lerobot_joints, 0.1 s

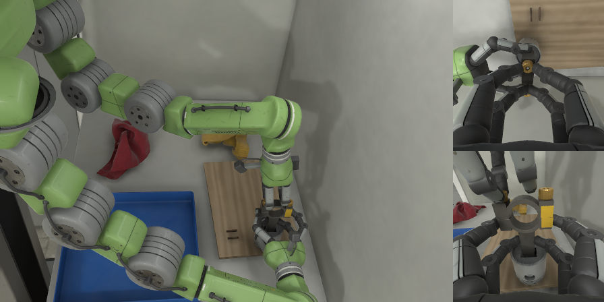R joints 20 28 17 38 132 -135 44, 587 -130 121, 6 99 -9, 100 -6 -4, 66, tips 17 -45 146, 18 38 145, -18 15 145, -18 -19 147. L joints -35 33 50 33 48 -139 -9, 575 -122 188, 16 -1 -99, 9 100 0, 10, tips 20 11 146, 18 -15 147, -18 -5 145, -18 5 145. Torso joints 674. Base. Camera 275 -760 1011, 18 69 -71, 98 -15 10
{"right_j1.pos": 20.2, "right_j2.pos": 28.4, "right_j3.pos": 16.9, "right_j4.pos": 37.7, "right_j5.pos": 132.5, "right_j6.pos": -134.6, "right_j7.pos": 43.6, "right_grip.pos": 53, "right_thumb_x.pos": 16.6, "right_thumb_y.pos": -45.0, "right_thumb_z.pos": 146.5, "right_index_x.pos": 18.4, "right_index_y.pos": 37.5, "right_index_z.pos": 145.2, "right_middle_x.pos": -18.4, "right_middle_y.pos": 14.5, "right_middle_z.pos": 144.6, "right_ring_x.pos": -18.4, "right_ring_y.pos": -19.0, "right_ring_z.pos": 146.9, "left_j1.pos": -34.8, "left_j2.pos": 32.9, "left_j3.pos": 50.5, "left_j4.pos": 32.7, "left_j5.pos": 48.1, "left_j6.pos": -138.6, "left_j7.pos": -9.4, "left_grip.pos": 8, "left_thumb_x.pos": 19.5, "left_thumb_y.pos": 11.5, "left_thumb_z.pos": 145.9, "left_index_x.pos": 18.4, "left_index_y.pos": -14.5, "left_index_z.pos": 146.5, "left_middle_x.pos": -18.4, "left_middle_y.pos": -4.5, "left_middle_z.pos": 144.9, "left_ring_x.pos": -18.4, "left_ring_y.pos": 4.6, "left_ring_z.pos": 145.0, "t1.pos": 673.6, "forward.pos": 0.0, "left.pos": 0.0, "turn_left.pos": 0.0}

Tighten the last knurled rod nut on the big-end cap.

{"right_j1.pos": 20.2, "right_j2.pos": 28.7, "right_j3.pos": 16.5, "right_j4.pos": 37.2, "right_j5.pos": 132.0, "right_j6.pos": -134.6, "right_j7.pos": 43.1, "right_grip.pos": 41, "right_thumb_x.pos": 16.7, "right_thumb_y.pos": -13.4, "right_thumb_z.pos": 140.3, "right_index_x.pos": 26.4, "right_index_y.pos": -2.4, "right_index_z.pos": 131.2, "right_middle_x.pos": -11.4, "right_middle_y.pos": -20.4, "right_middle_z.pos": 122.6, "right_ring_x.pos": -10.4, "right_ring_y.pos": 18.1, "right_ring_z.pos": 127.9, "left_j1.pos": -34.6, "left_j2.pos": 32.9, "left_j3.pos": 49.8, "left_j4.pos": 33.9, "left_j5.pos": 49.2, "left_j6.pos": -138.8, "left_j7.pos": -15.6, "left_grip.pos": 0, "left_thumb_x.pos": 18.4, "left_thumb_y.pos": -17.5, "left_thumb_z.pos": 128.9, "left_index_x.pos": 18.4, "left_index_y.pos": 27.6, "left_index_z.pos": 118.5, "left_middle_x.pos": -18.4, "left_middle_y.pos": 32.4, "left_middle_z.pos": 117.0, "left_ring_x.pos": -18.4, "left_ring_y.pos": -32.3, "left_ring_z.pos": 117.0, "t1.pos": 673.4, "forward.pos": 0.0, "left.pos": 0.0, "turn_left.pos": 0.0}
